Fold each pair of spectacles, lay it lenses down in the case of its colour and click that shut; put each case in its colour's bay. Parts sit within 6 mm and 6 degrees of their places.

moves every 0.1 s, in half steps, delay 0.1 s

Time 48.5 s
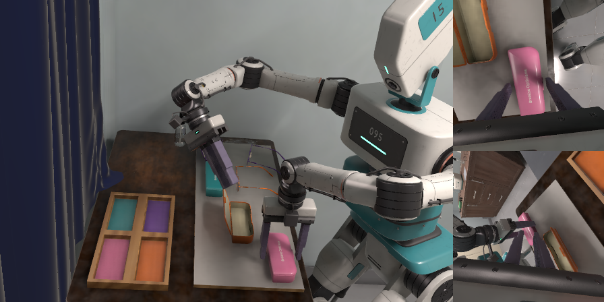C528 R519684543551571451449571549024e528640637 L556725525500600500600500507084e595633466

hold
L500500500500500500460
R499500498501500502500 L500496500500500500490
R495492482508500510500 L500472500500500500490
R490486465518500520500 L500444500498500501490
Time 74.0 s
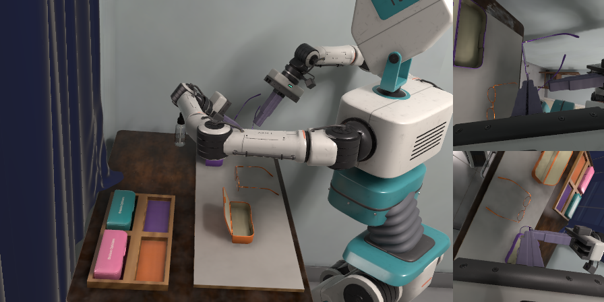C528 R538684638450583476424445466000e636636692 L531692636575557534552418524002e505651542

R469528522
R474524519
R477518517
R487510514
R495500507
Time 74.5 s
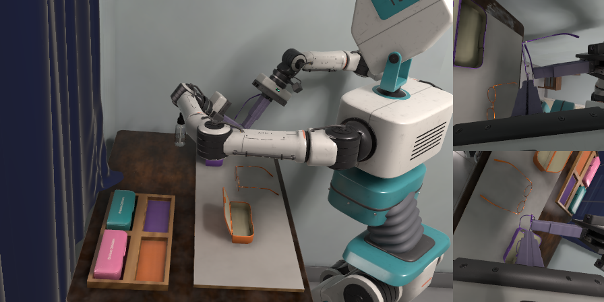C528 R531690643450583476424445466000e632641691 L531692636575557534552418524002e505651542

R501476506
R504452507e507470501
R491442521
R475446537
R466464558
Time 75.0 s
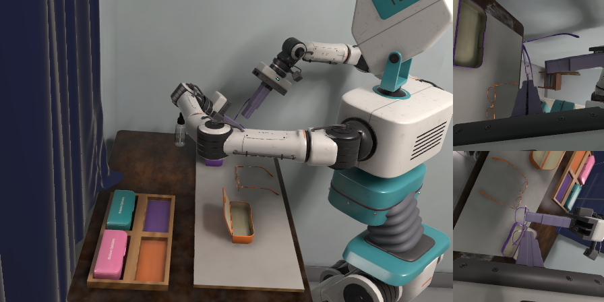C528 R528679649450583477424445466000e631635690 L531692636575557534552418524002e505651542

R465482574
R474498578
R488510570
R511520549
R529524523
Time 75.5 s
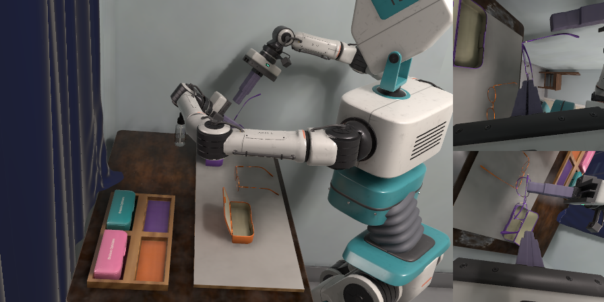C528 R524679667450583476424445466000e631638690 L531693636575557534552418524002e505651542

R532518483
R527510449
R520512432 L500500500
R515518432
R510524440
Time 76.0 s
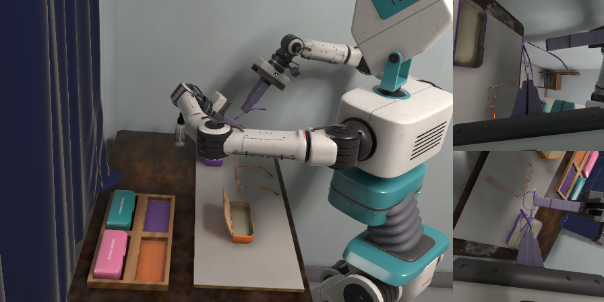C528 R530683656449583477424444466000e635639693 L531692636575557534552418524002e505651542

R506524449
R501520461
R499518473
R499514487
R500506496500500500514
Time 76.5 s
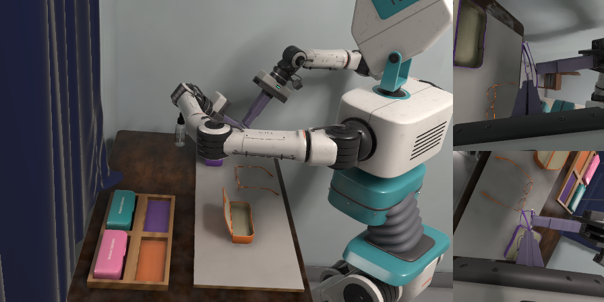C528 R531688645450583477424445466000e633640692 L531692636575557534552418524002e505651542

hold
R500502500
hold
hold
hold
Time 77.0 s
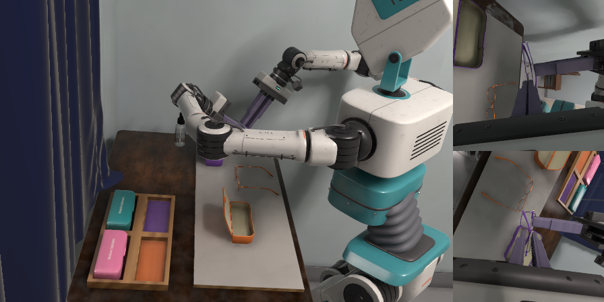C528 R531689645450583477424444466014e633641692 L531692636575557534552418524002e505651542

hold
R497504499
R495510498
R494514497
R494512497
hold
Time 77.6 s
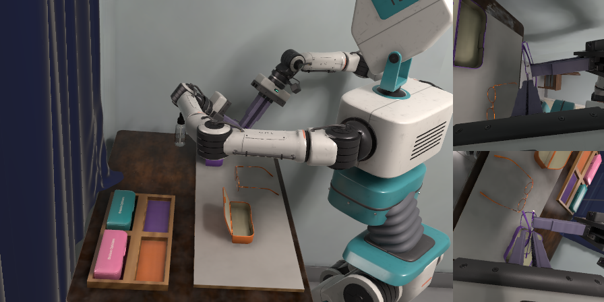C528 R530692645450583477424444466014e632642691 L531692636575557534552418524002e505651542

hold
R500500500500500500486
hold
hold
hold
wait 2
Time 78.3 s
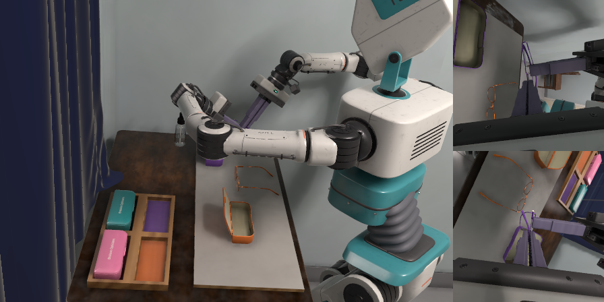C528 R529692644449583477424444466004e632642691 L531693636575557533552418524002e505651542

hold
hold
L498498501500500500522
hold
hold
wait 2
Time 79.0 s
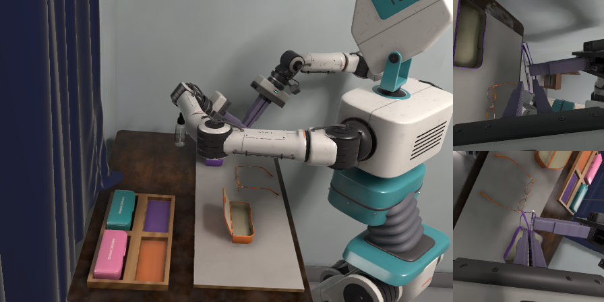C528 R530692645450583477424445466004e632642691 L531692636575557533552418524024e505651543

hold
L493494495
L477482487
L465474485
L462472484
L473478488500500500500
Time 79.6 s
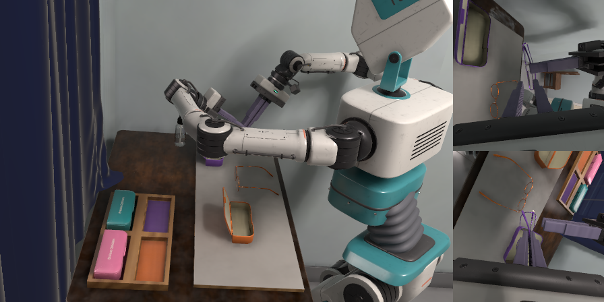C528 R530692645450583477424444466004e632642691 L524687633575557534552418524024e505649542

L489490492
hold
L500500500
hold
B498500503
B494500512
B488500526
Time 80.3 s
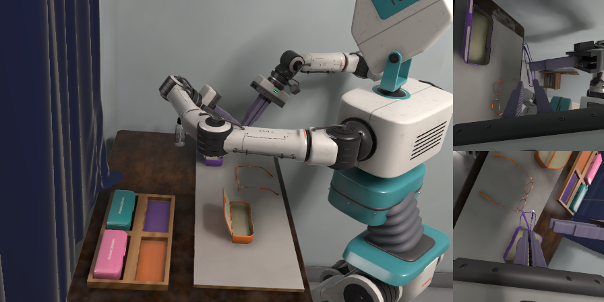C528 R529692643450583476424444465004e631642690 L523686631575557534552418524024e506648539

B481499539
L498498496 B475499550
R501498497 B470499559
R501498497500498500500 B467498566
R501500497 L501500497 B466497570
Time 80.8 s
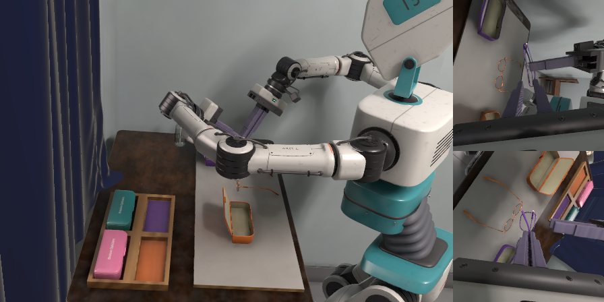C528 R528692614455583467432445452004e618642678 L523686601567557547547418533024e526648504

R500500500 B465497572
B465498572
B467498568
B470498562
L500500504500500500500 B474499554
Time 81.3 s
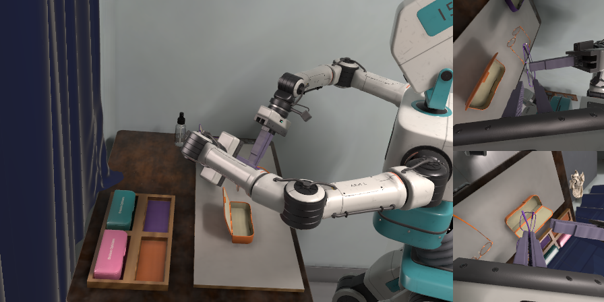C528 R534692576465583457446445436004e607642662 L533686562553557562537418544024e555648472

B479499544
B484499532
R499500503 B491500518
L499502503 B499500507
R497502504500502500500 B510500507
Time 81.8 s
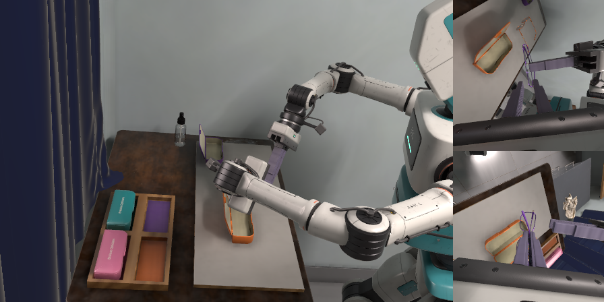C528 R543692554471583452457445429004e602642650 L544686540543557570530418549024e579648454

L499502503 B523500515
B536501525
R499502498 L496502497 B547502533
B554502539
R499500498 B558502541
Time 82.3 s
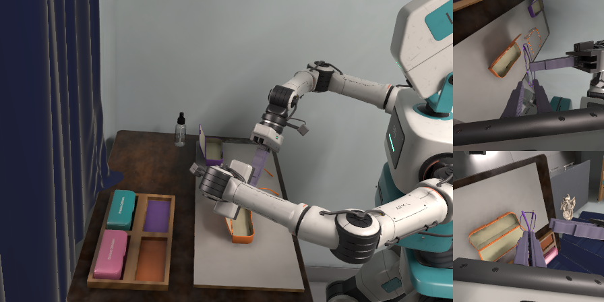C528 R528692548474583451461444426004e580642647 L530686534538557573527418551024e572648451

R499500498 B558502541
B555502539
B548502534
B538501527
B526501519
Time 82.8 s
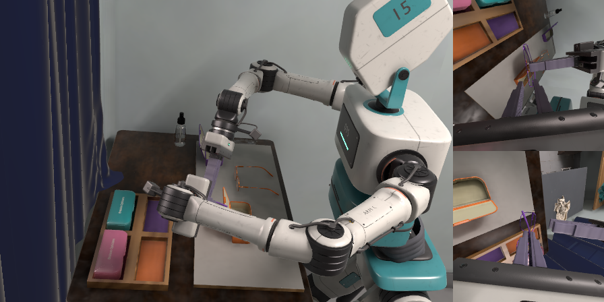C528 R499692530483583448473445421004e536642636 L504686517527557578518418554024e558648441

R502498504 L502498504 B512500509
hold
hold
hold
hold
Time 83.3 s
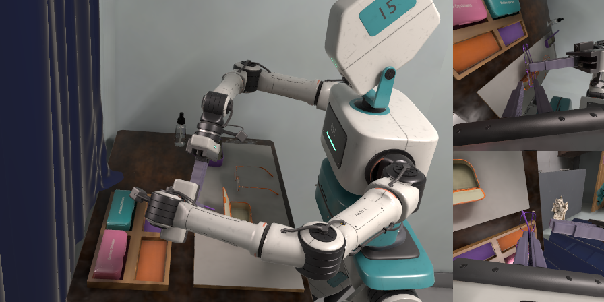C528 R494692526484583447476444420004e526642633 L499686513524557578517418555024e555648439

hold
hold
R502502529501504497500
R506504561503508494500
R508506589504512491500
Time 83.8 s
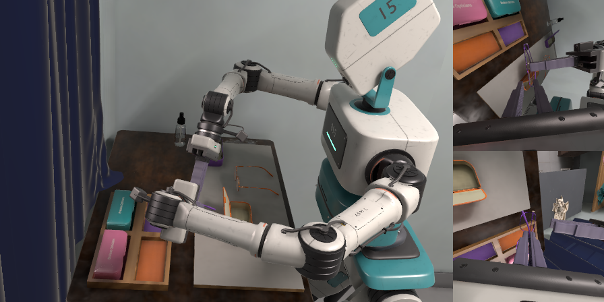C528 R494692530484584448473446421004e528642639 L498686512524557578517418555024e555648439

R510508606506518485500
R512510617510524481500
R513510619513528479500
R514510620513532479500
R513510623513532479500e545484562
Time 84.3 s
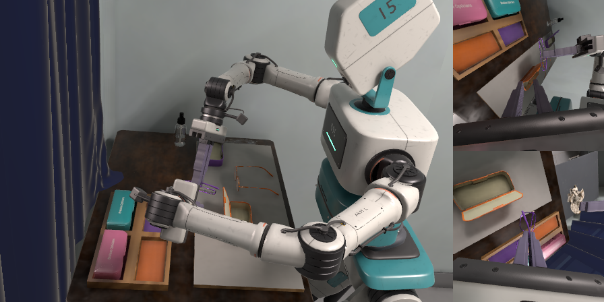C528 R496694557486589456452455424004e535642655 L498686513524557578517418555024e555648439

R511510624513532479500
R512510621514534481500
R512510621515536482500
R513510623516534484500
R513510623516534484500
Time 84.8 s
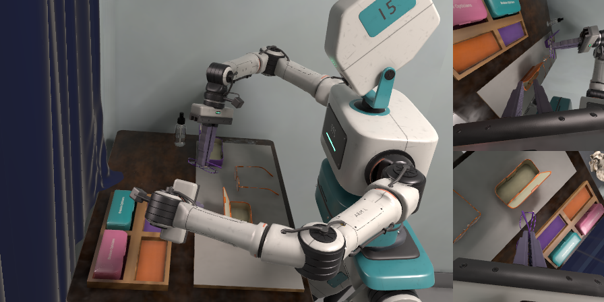C528 R499697591491595471423475441004e549640672 L498686513524557578517418555024e555649439

R513510623517536486500
R510508622517536489500e548496533
R510508622517536489500e546498530
R510508622518534490500e544502526
R512510621516532491500e542504523
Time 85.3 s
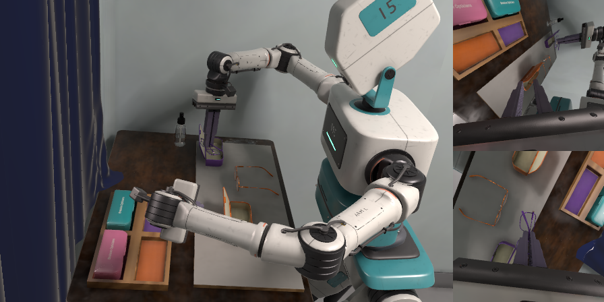C528 R502699625496599488406492468004e562640682 L498686513524557579517418555024e555648439

R511510620515528494500e544506522
R511518615511522496500e543510520
R508540598508514498500e538512516
R507562576504508500500
R503566542
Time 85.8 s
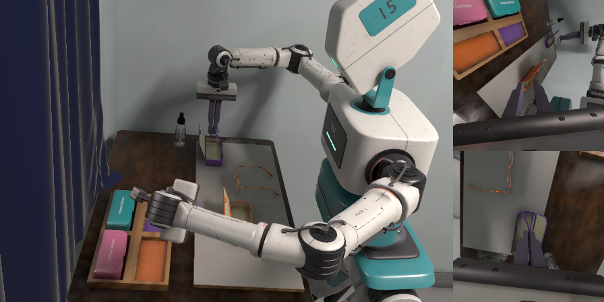C528 R505707659500600500400500491004e576644688 L498686513524557578517418555024e555649439

R501556515502500499500
R501532502
hold
hold
hold
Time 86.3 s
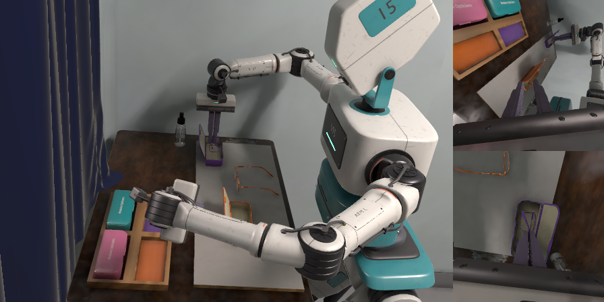C528 R506717663500600501400500492004e576645689 L498686513524557578517418555024e555649439

R500516500500502504500
R502532499502504508500
R504536500503504505500
R503532501
R500526500
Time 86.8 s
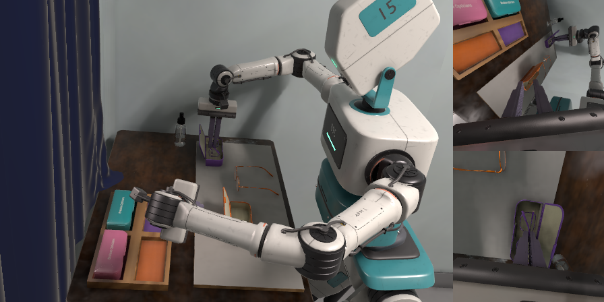C528 R506723663496600502400497494004e578647689 L498686513524557578517418555024e555649439

R499518498
R500508500
R500502500500500500510
hold
hold
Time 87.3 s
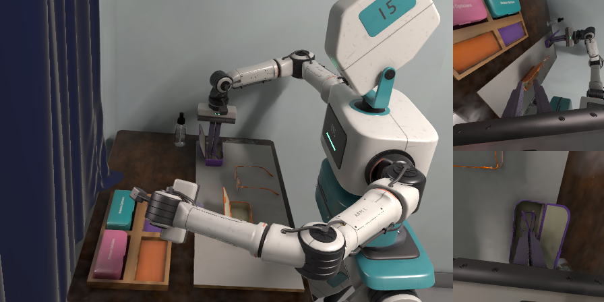C528 R506726663496600502400497494004e577647689 L498686513524557578517418555024e555649439

hold
R500496500
R500478500
R500458500
R501438502498502496500
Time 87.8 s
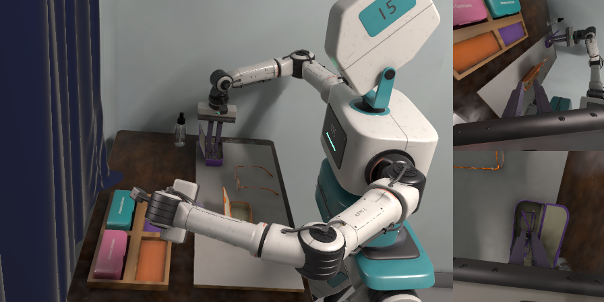C528 R506724663496600502400497494014e578647689 L498686513524557578517418555024e555649439

R500424504496502493500
R490422503
R475432500498500496486
R448454497
R427480497e433482470
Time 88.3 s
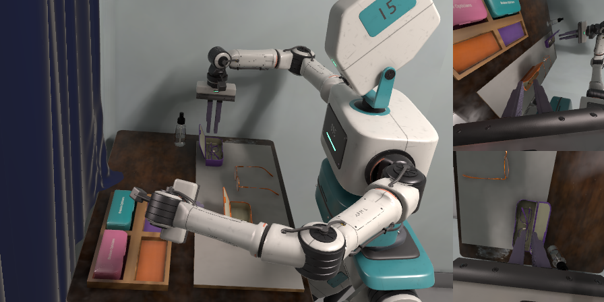C528 R504705663500600500400500495014e574644688 L498686513524557578517418555024e555649439

R430504497
R443520500
R468536499
R489542501
R500528500
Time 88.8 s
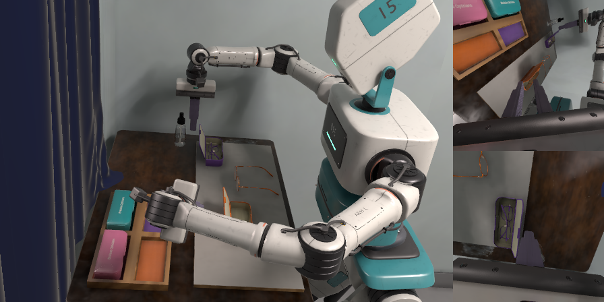C528 R488708662501600499400501495000e560643681 L498686513524557578517418555024e555648439

hold
R500500500
hold
R504500500
R528500501
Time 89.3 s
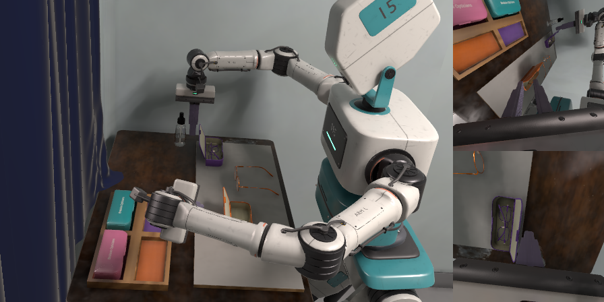C528 R488710662500600500400500495000e561643681 L498686513524557578517418555024e555648439

R554500502
R566502505
R568506504
R561516503
R553524501
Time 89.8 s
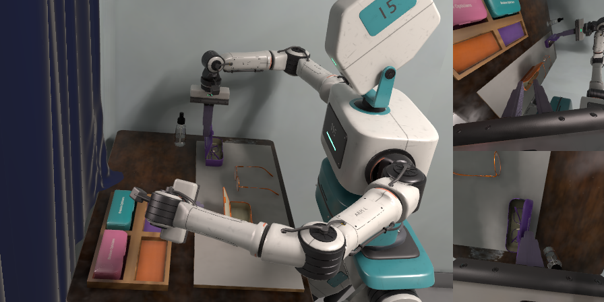C528 R502711663500600500400500495000e573644688 L498686513524557578517418555024e555648439

R541530500
R528530501
R517524502
R512520500
R506516499
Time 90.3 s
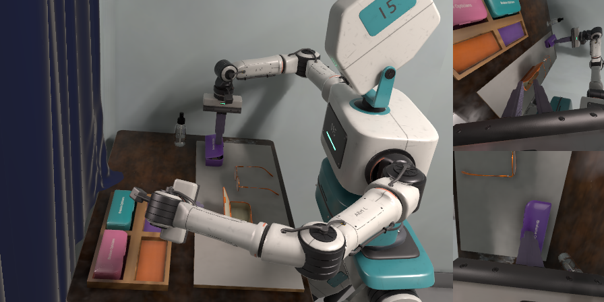C528 R512718663500600500400500495000e582646690 L498686513524557578517418555024e555648439

R502512499
R498510501
R498510501
hold
hold
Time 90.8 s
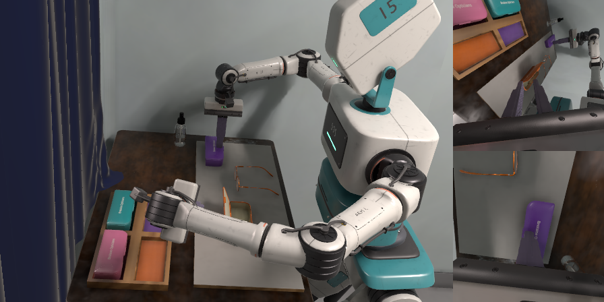C528 R512720663500600500400500495000e582646691 L498686512524557578517418555024e555648439

R498496501
R496484502500500500540
R481480499500500500540
R470482499500500500540
R478490498500500500540
R493498499500500500540
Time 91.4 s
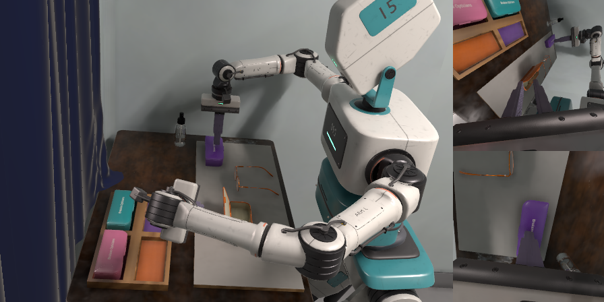C528 R508717663500600500400500495009e578646689 L498686513524557578517418555024e555648439

R500500500501500502540
R500500500501500502540
R500500500500500500525
hold
hold
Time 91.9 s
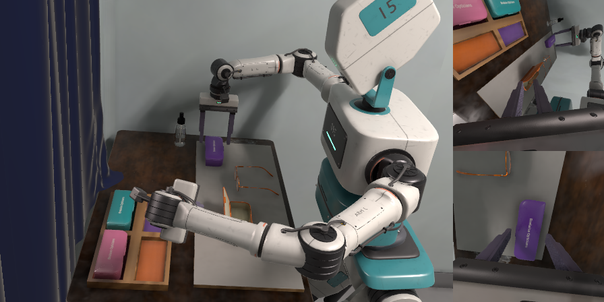C528 R508717663500600500400500495084e578646689 L498686513524557578517418555024e555648439

R500514500
R500528500
R501532502
R501528502
R498520501
